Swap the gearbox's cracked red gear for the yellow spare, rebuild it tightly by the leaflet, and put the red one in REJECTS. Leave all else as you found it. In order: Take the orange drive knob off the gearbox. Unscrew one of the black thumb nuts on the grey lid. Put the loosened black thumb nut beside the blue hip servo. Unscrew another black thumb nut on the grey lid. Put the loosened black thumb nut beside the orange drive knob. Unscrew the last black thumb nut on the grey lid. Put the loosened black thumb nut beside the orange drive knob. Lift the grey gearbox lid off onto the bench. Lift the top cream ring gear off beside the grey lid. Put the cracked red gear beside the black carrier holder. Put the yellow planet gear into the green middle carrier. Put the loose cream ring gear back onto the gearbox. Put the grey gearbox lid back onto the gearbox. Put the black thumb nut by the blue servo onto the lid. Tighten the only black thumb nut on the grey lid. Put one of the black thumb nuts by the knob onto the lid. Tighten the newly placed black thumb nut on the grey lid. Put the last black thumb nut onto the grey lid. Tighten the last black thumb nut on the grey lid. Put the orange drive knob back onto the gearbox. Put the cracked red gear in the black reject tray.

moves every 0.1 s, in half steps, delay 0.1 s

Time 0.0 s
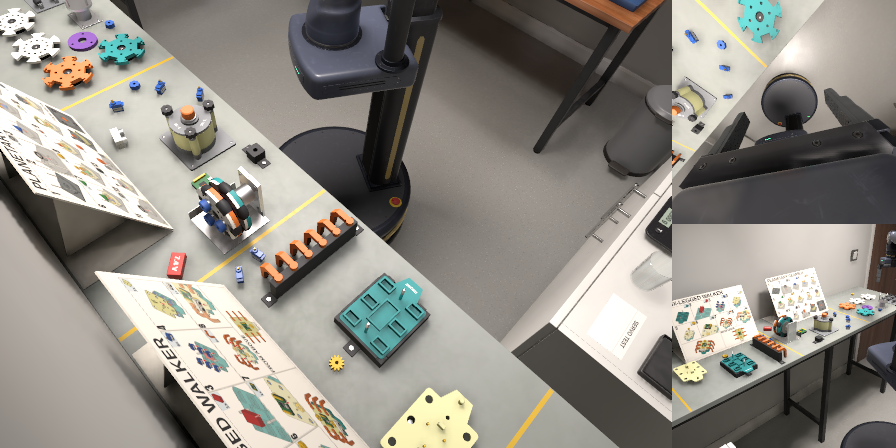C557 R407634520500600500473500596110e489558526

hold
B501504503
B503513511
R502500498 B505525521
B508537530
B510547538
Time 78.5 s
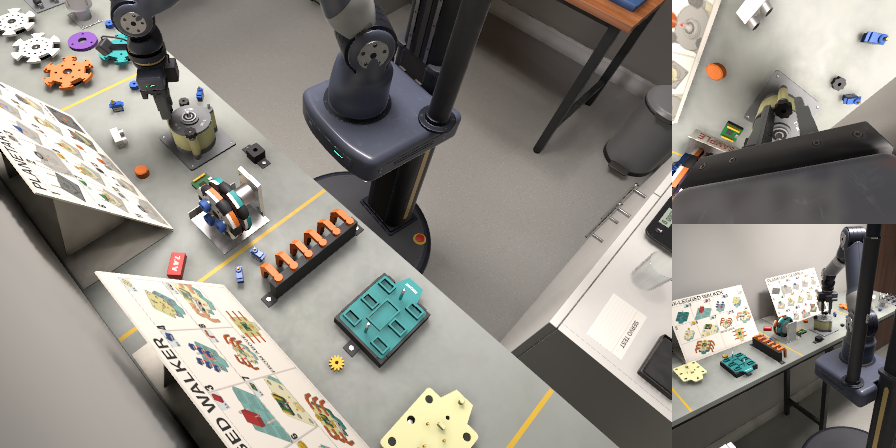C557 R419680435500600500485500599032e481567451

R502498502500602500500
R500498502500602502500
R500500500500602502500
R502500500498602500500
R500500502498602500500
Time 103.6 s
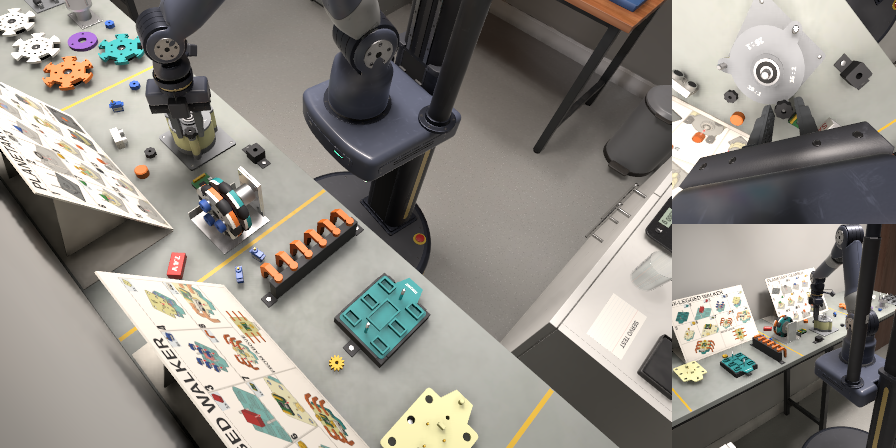C557 R435680419500600500600500505032e490564446

R500500502500596502500
R502498502500560500500
hold
R500500500500502500500
R500500502500500500468
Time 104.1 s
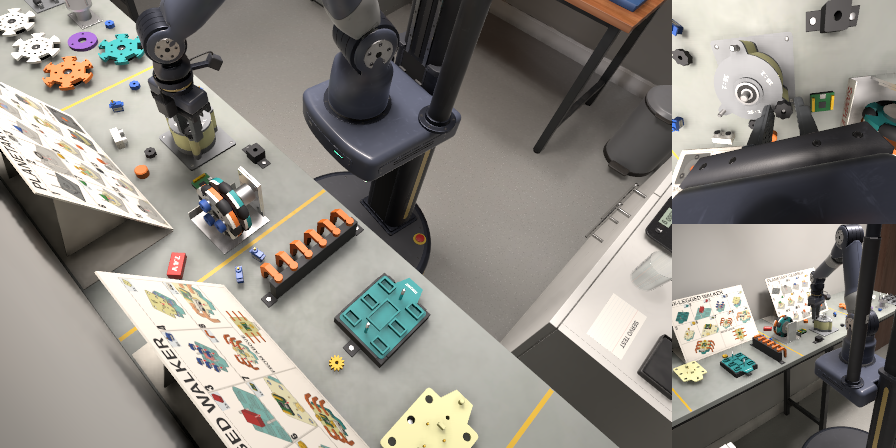C557 R435680419500600500582500443032e490564446

hold
hold
hold
R500498500498492500500
R500498500500456500500
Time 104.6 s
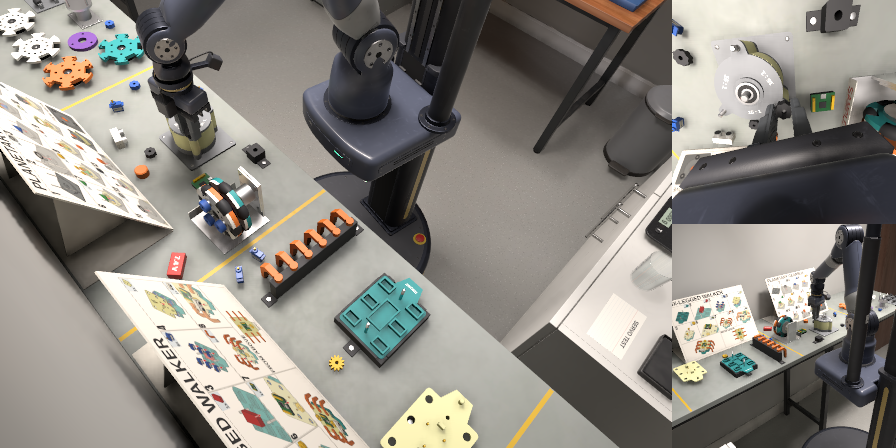C557 R435681420500600500582500443022e490564446

R500498500500418500500
R500498500500400500500
R502498500500398500500
R502498500500398500500
R502498500500398500500
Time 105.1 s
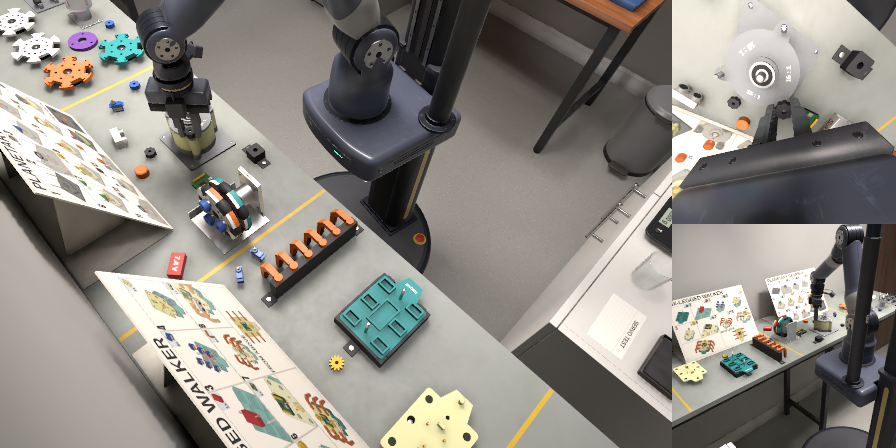C557 R434681420500600500599500511022e490564446

R502498500500398500500
R502498500500398500500
R502498500500396500500
R502498500500398500500
R502498502500398500500
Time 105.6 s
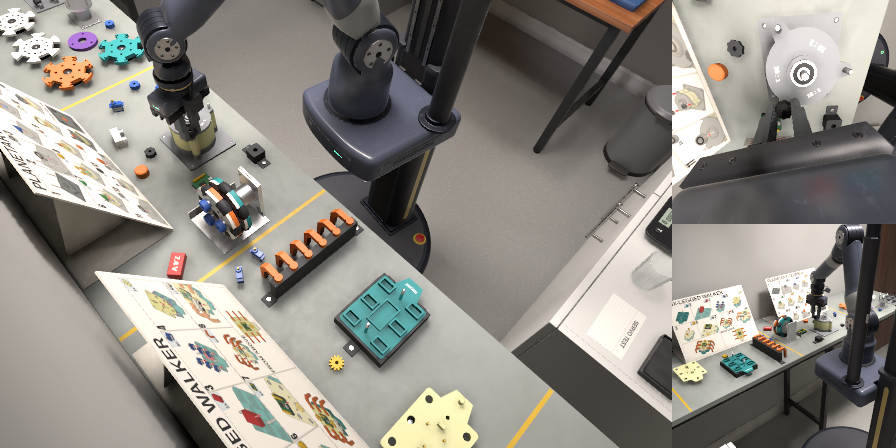C557 R434680419500600500546500589022e490564446

R502498502502398500500
R502498502502398500500
R502498502502398500500
R502498502502396500500
R502498502502398500500
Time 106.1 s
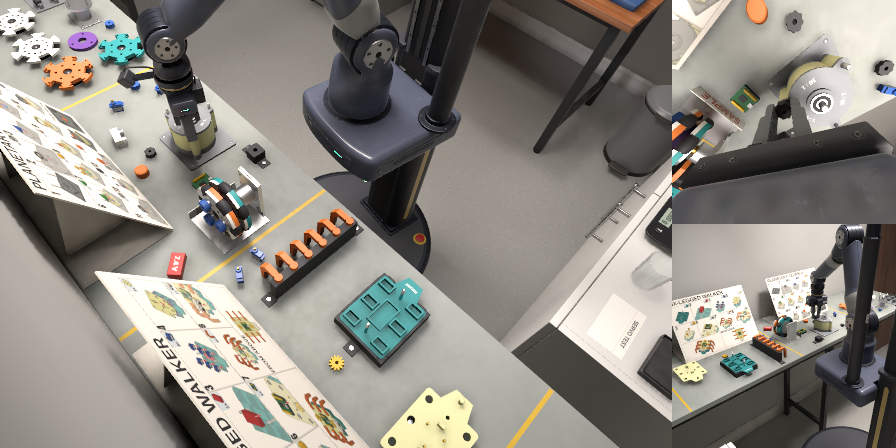C557 R434680419500600499452500588022e490564446

R502498502502398500500
R502498502502398500500
R502498502502396500500
R502498502502396502500
R502498502500398502500
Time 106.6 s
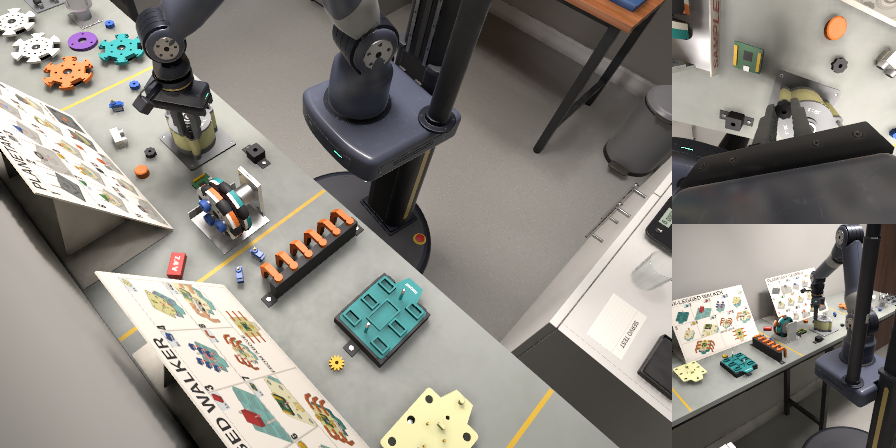C557 R434680419500600500400500508022e490564446

R500498502500398500500
R500498502500398500500
R500498502500398500500
R500498502500396500500
R500498502500396500500
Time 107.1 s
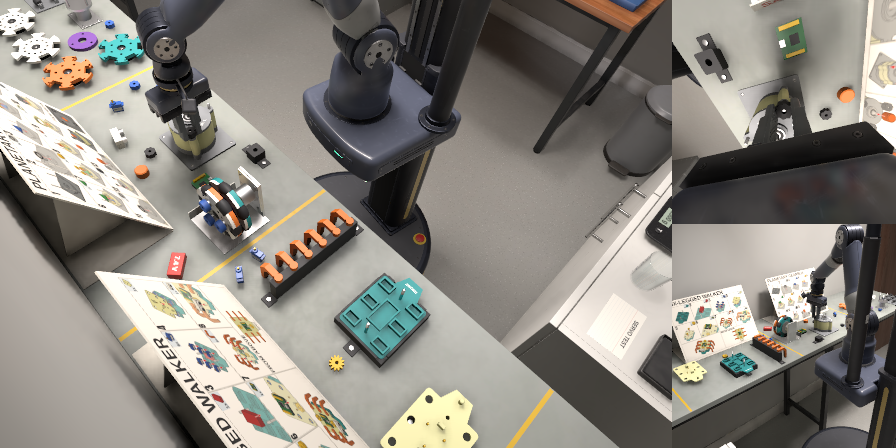C557 R435680419500600500430500429022e490564446

R500498502500398500500
R500498502500406500500
R500498500500440500500
R500498500500478500500
hold
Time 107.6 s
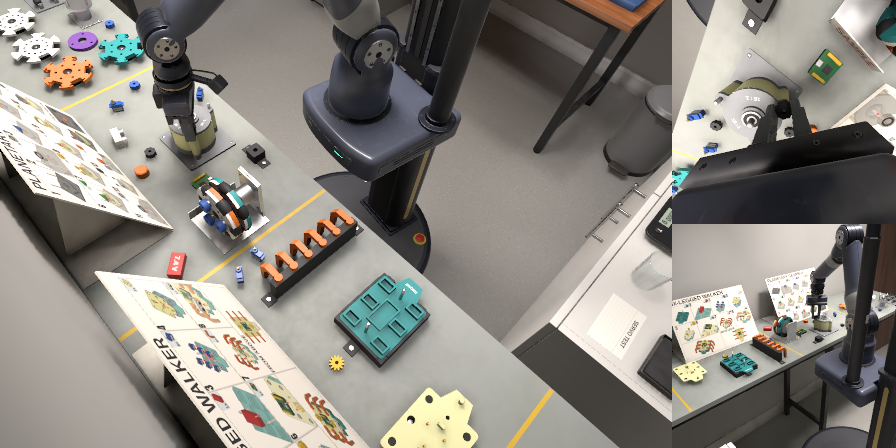C557 R435680419500600500516500401022e490564446

hold
R500498500500500500510
hold
hold
hold
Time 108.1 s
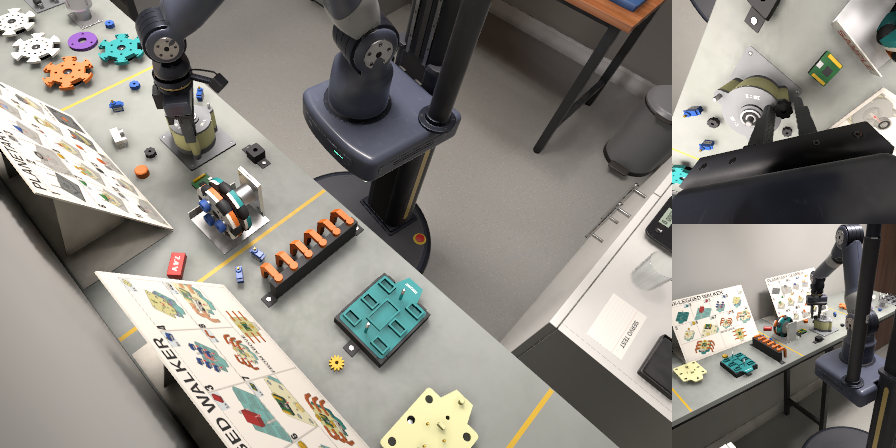C557 R434680419500600500518500402032e490564446

R502500502500508500500
R502500502500544500500
R500500502500582500500
R500500502500600500500
R500500502500604502500
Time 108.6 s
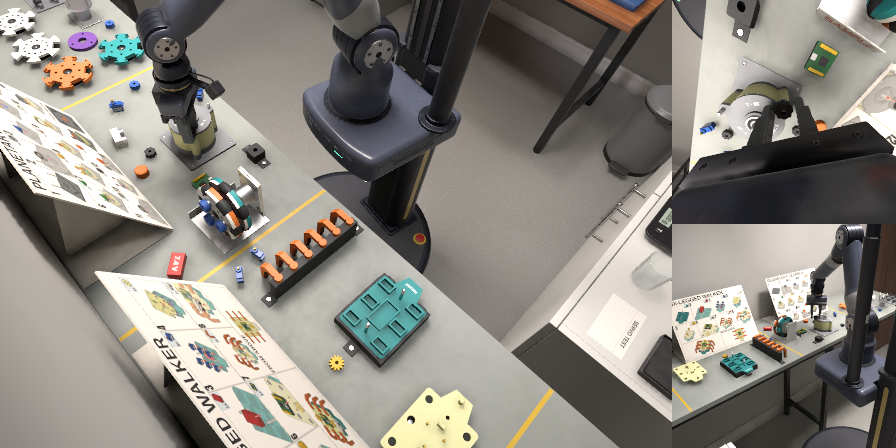C557 R435680419500600500486500401032e490564446

R500498502500604502500
R500498500500602500500
R500500500500602500500
R500500502500602500500
R502498502500602500500
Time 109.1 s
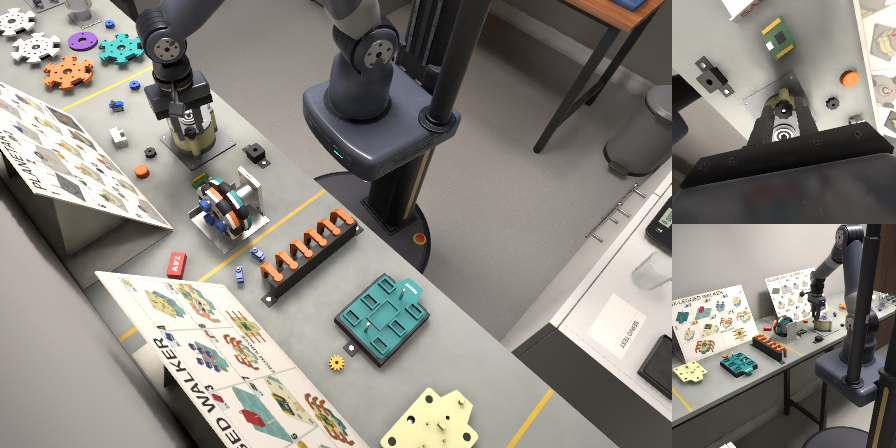C557 R434680419500600500410500457032e490564446

R500498502498602500500
R500500502498602500500
R500500502500602500500
R500500500500602500500
R500500500500604500500
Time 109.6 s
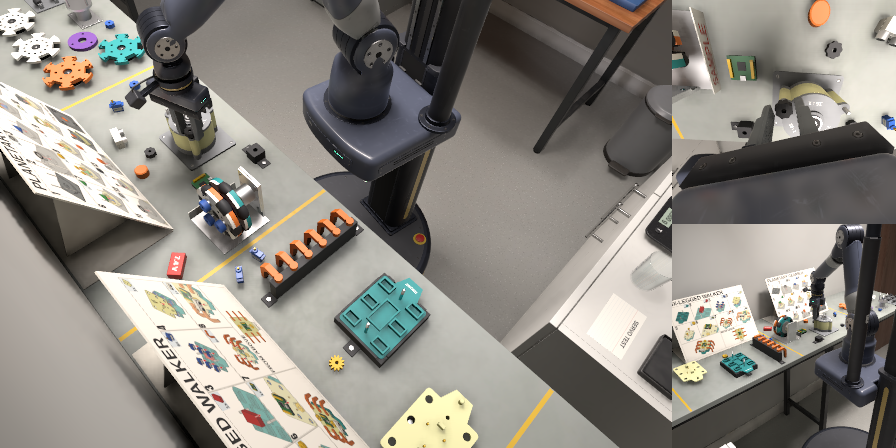C557 R435680420500600500414500551032e490564446

R502498502500602500500
R502498502500602500500
R500500500500602500500
R500500500500602500500
R500498502500602500500
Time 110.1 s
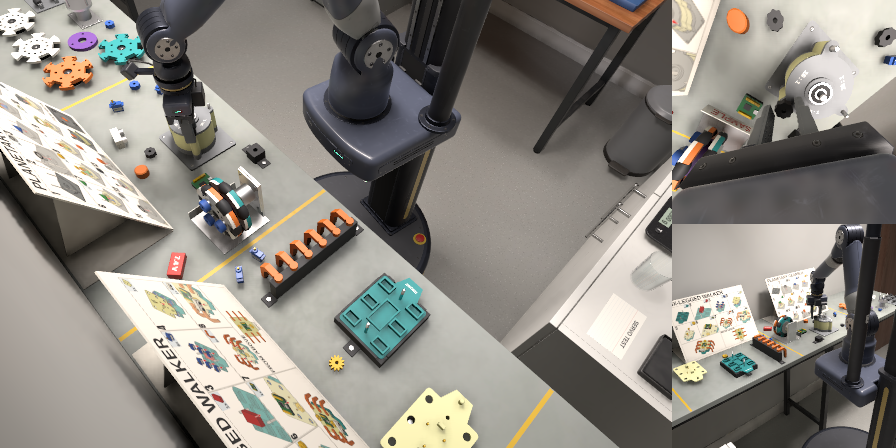C557 R435680419500600500495500600032e490564446

R500498502498602500500
R500500502498604502500
R502500502500602500500
R502498500500602500500
R500498500500594500500
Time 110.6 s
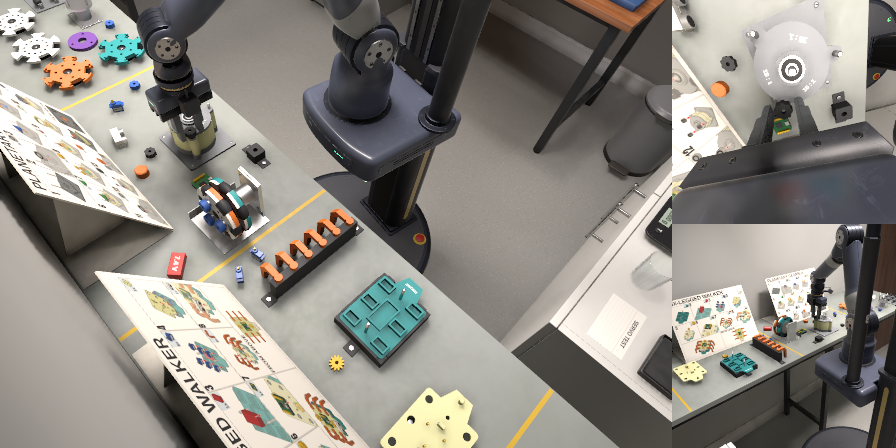C557 R435680419500600500580500559032e490564446

R500500500500558500500
R500500502500520500500
hold
R500498502500500500468
hold
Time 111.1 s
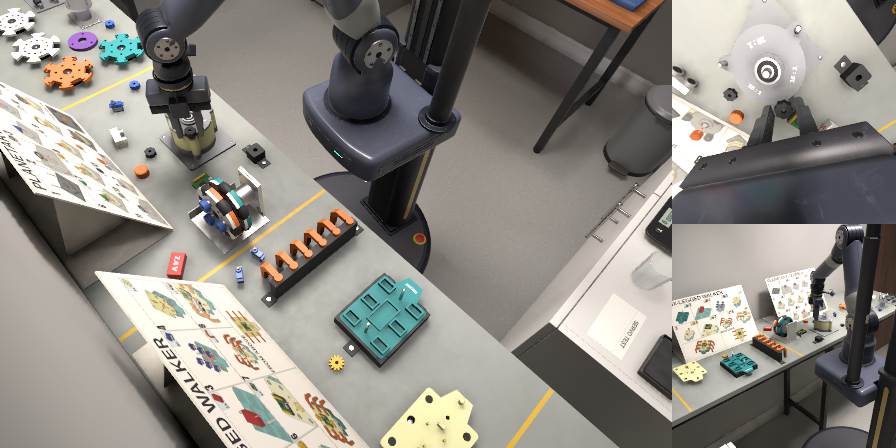C557 R435680419500600500598500517032e490564446

hold
hold
R502500502500492500500
R502500502500456500500
R502500502500418500500
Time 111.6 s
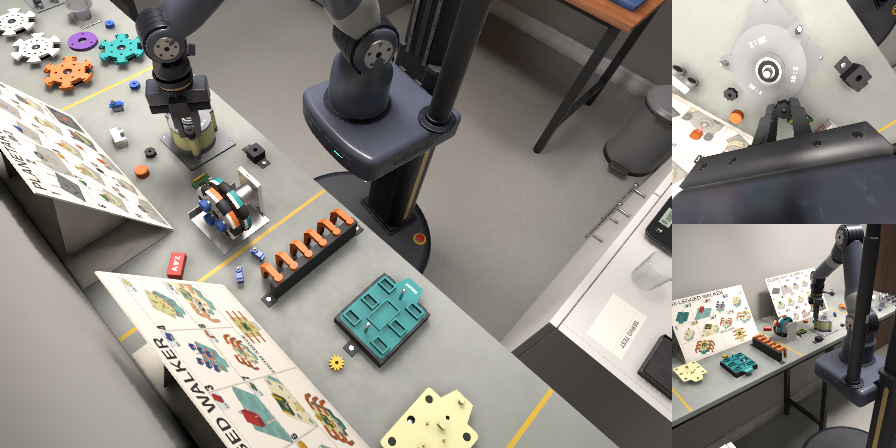C557 R434680419500600500598500520022e490564446

R502500502500400500500
R502500502500398500500
R500500502500396500500
R500500502500398500500
R500500502500396500500
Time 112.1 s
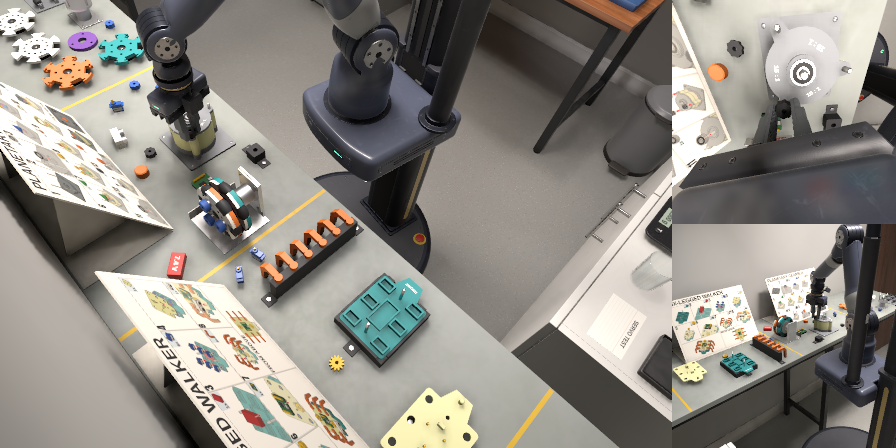C557 R434680419500600500546500589022e490564446

R502500502500398500500
R502500500500398500500
R502500500500396500500
R502500502500396500500
R502500502502398500500
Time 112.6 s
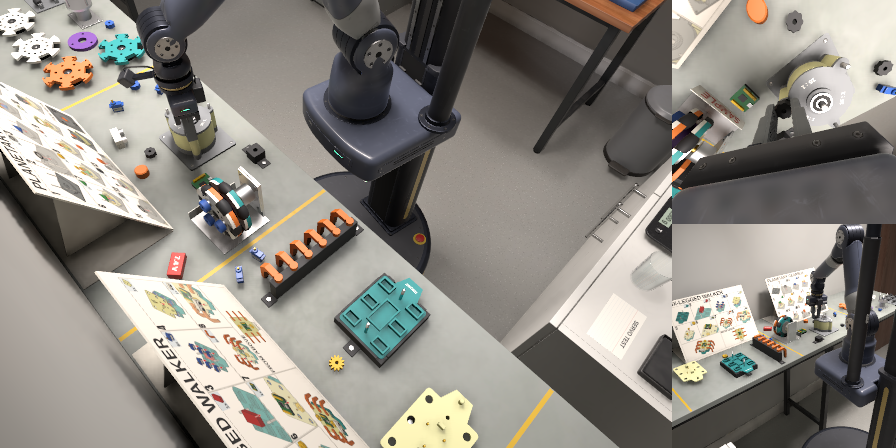C557 R434680419500600500452500588022e490564446

R502500502502396500500
R502500502500396500500
R502500502502398500500
R502500502502396500500
R502500500502398500500
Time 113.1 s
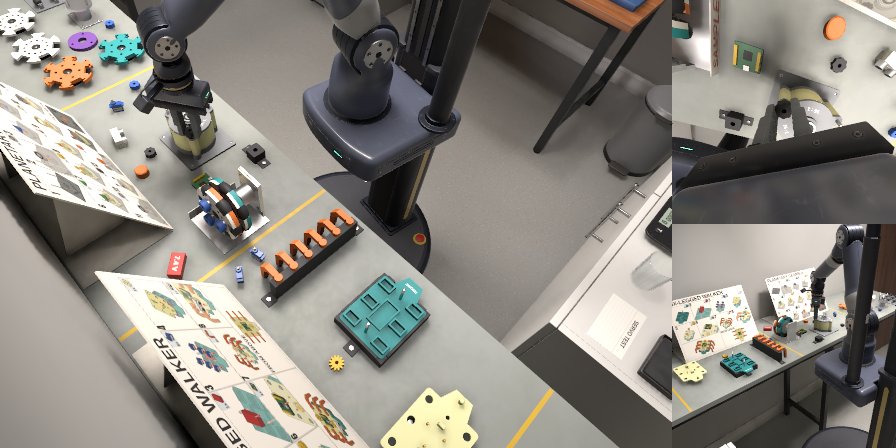C557 R434680419500600500400500509022e490564446

R502500502502398500500
R502500502500398500500
R502500502500396500500
R502500502502396500500
R502500502502396500500
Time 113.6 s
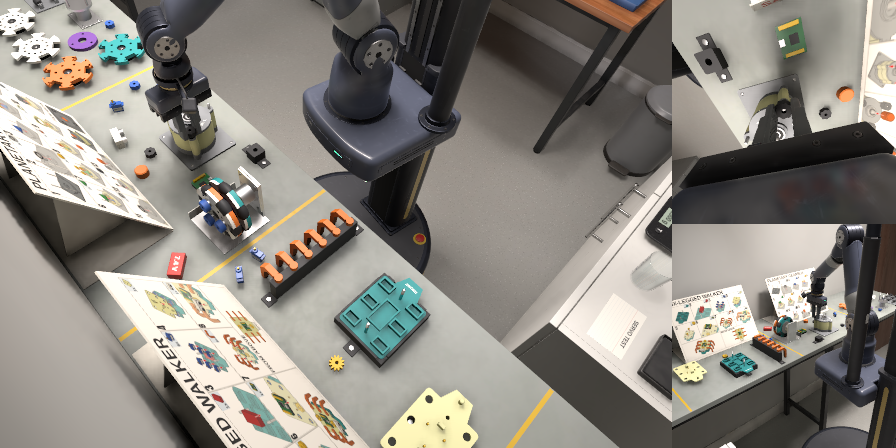C557 R434680419500600500437500422022e490564446

R502500502500396500500
R502500502500406500500
R502500502500440500500
R502500502500480500500
hold
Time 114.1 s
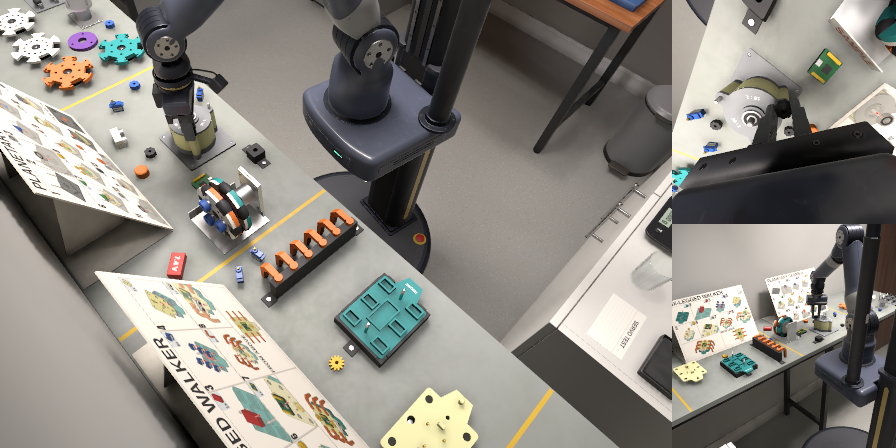C557 R434680419500600500517500401022e490564446

hold
R502500502500500500510
hold
hold
hold
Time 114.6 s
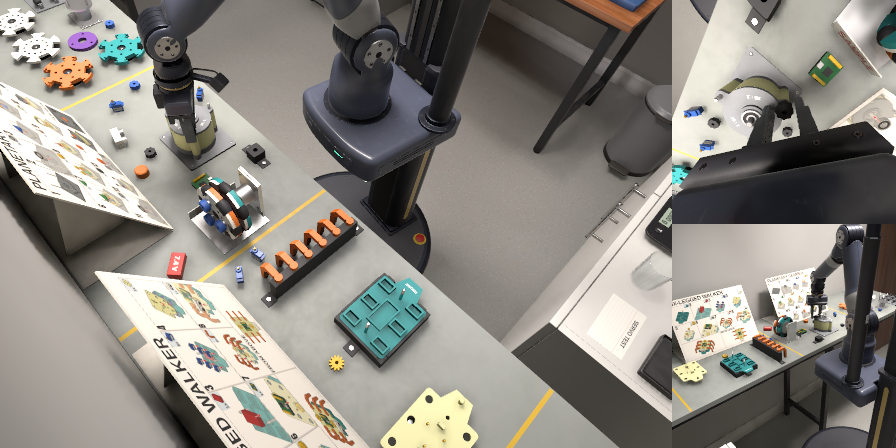C557 R435680420500600500518500402032e490564446

R500498500500524500500
R500498500500566500500
R500500500500594500500
R500500502500602500500
R500500502500604500500
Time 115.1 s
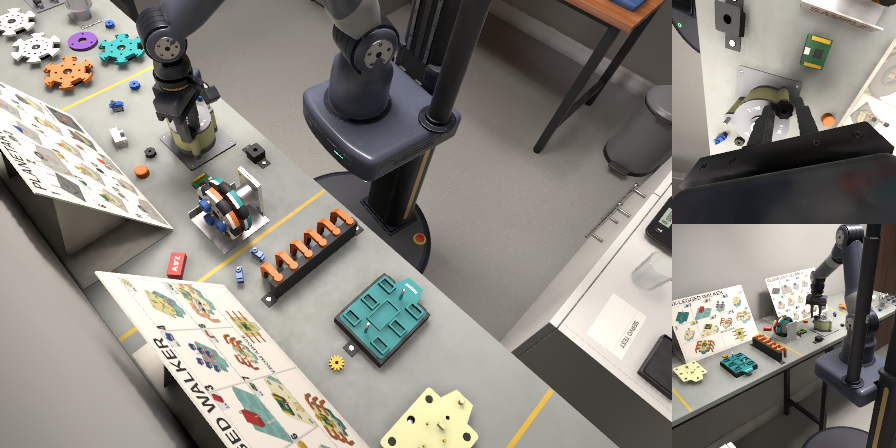C557 R435680419500600500467500406032e490564446

R500498502500602500500
R500498500500604500500
R500500500500602500500
R500500502500604500500
R500500502500602500500
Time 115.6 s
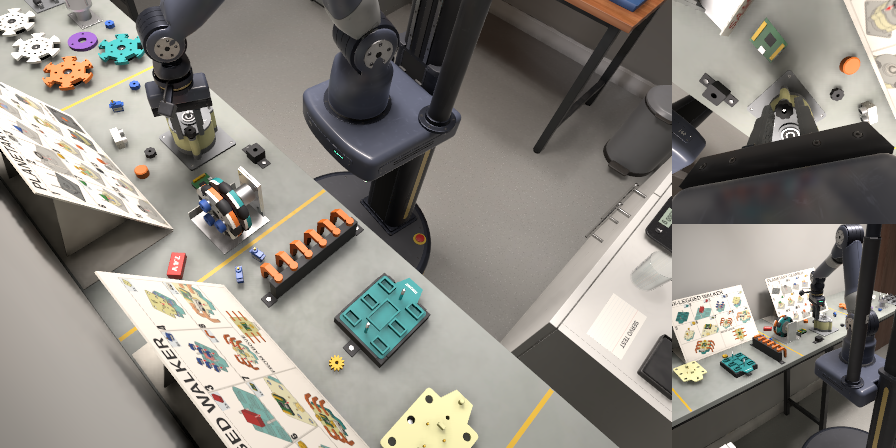C557 R435680419500600500403500476032e490564446

R500498502500602500500
R500500500500604500500
R500500500500602500500
R502500500500604500500
R502498502500602500500
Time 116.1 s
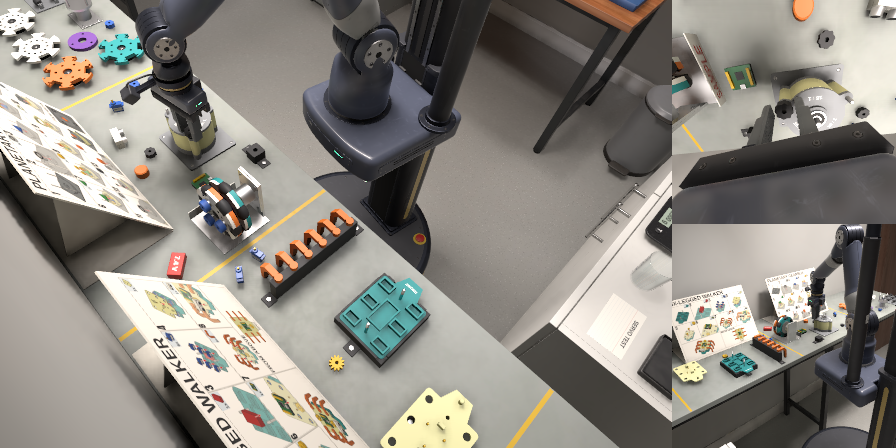C557 R434680419500600500426500567032e490564446

R500498502500602500500
R500500502500604500500
R500500502500602502500
R500500502500602502500
R500498500498604500500
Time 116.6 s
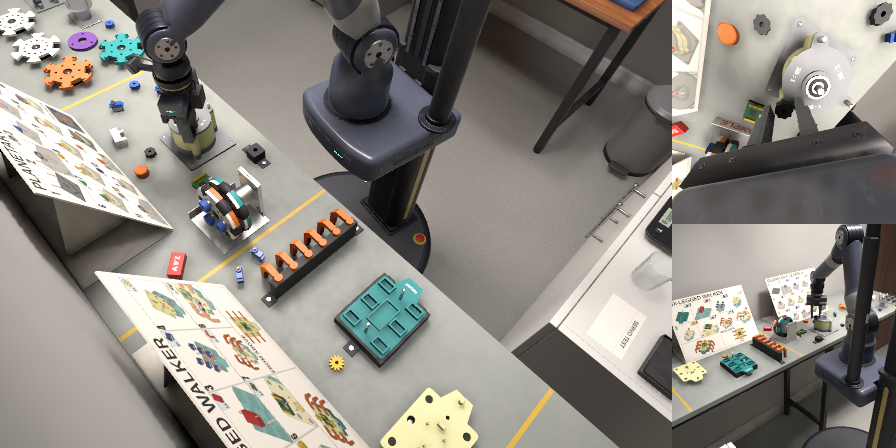C557 R435680419500600501514499599032e490564446

R500498500498604500500
R500498502500602500500
R502500502500604500500
R500500502500600500500
R500500500500578500500
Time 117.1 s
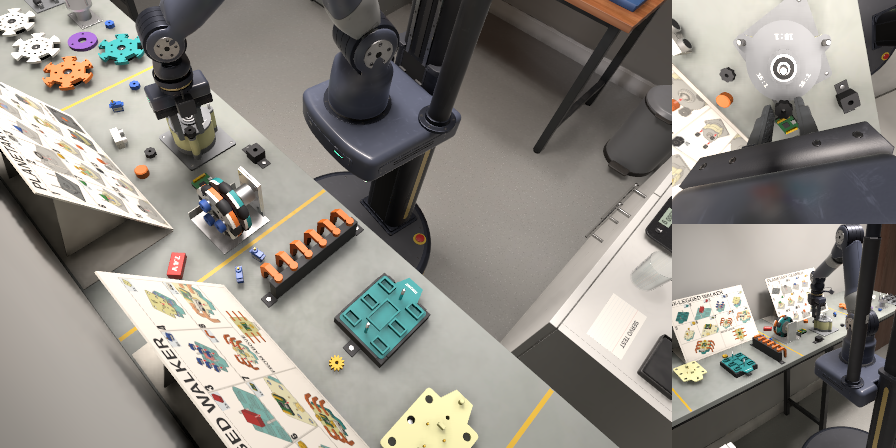C557 R435680419500600500590500543032e490564446

R500500500500538500500
hold
hold
R502498502500500502468
hold
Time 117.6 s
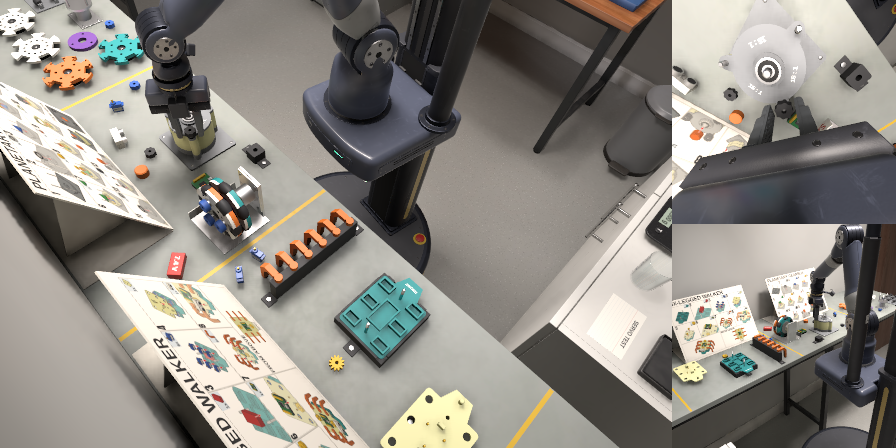C557 R434680419500600500598500518032e490564446

hold
R500500502
hold
hold
R500500502500476498500
R500500502500432498500
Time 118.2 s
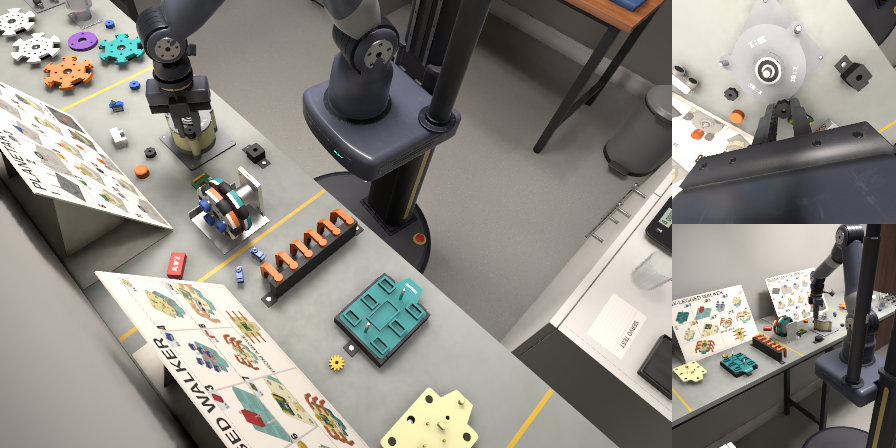C557 R434680419499600500598500517022e490564446

R500498502500404500500
R500498502500396498500
R500498502500396498500
R500498502500394500500
R500498502500394500500
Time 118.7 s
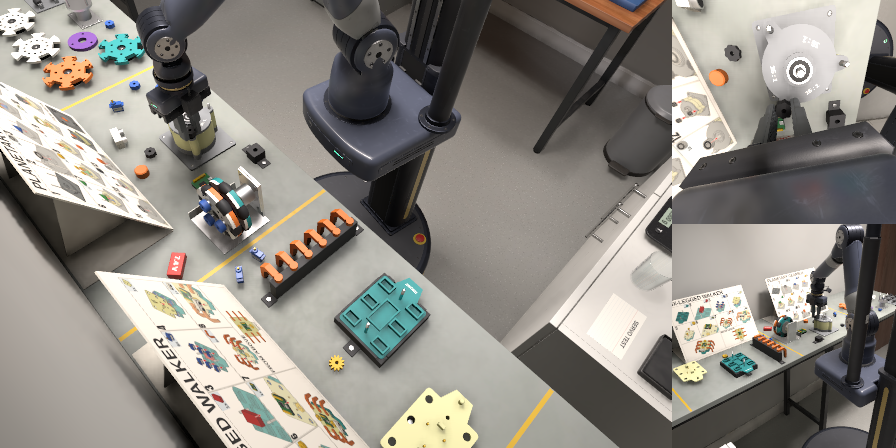C557 R435680419500600500554500584022e490564446

R500498502502396500500
R500498502502396500500
R500496500502396500500
R500496500502396500500
R500496500502394500500
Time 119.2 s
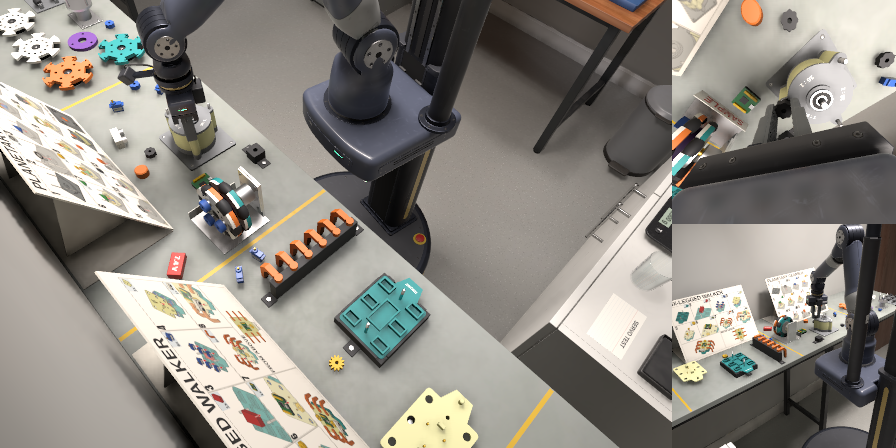C557 R435680419500600500458500591022e490564446

R500496500502396500500
R500496500500394500500
R500496500500396502500
R500496500500396502500
R502496500500394500500
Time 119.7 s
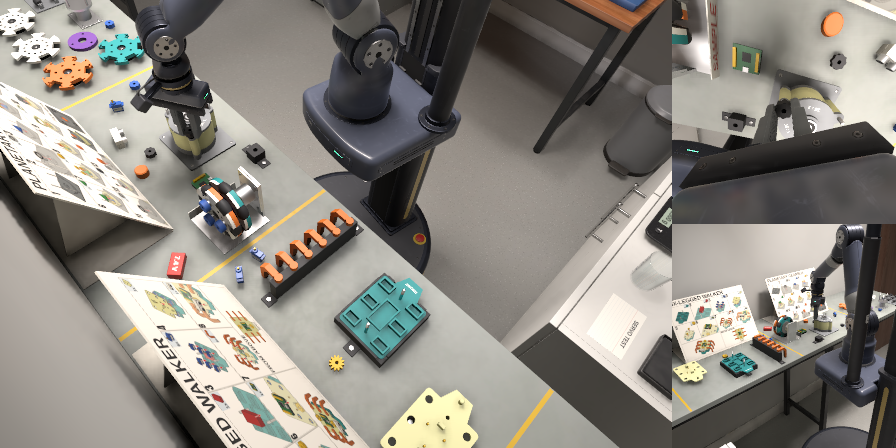C557 R434680420500600500401500514022e490564446

R502494500500396500500
R502494500500396500500
R502494500500396500500
R502494500500398500500
R502494500500398500500
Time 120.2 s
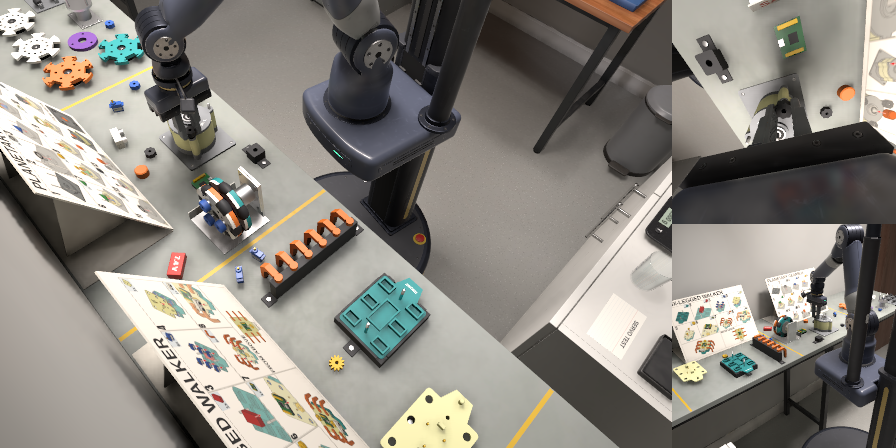C557 R434680420500600500436500423022e490564446

R502494500500418500500
R502494500498460500500
hold
R502500502500500500500
hold
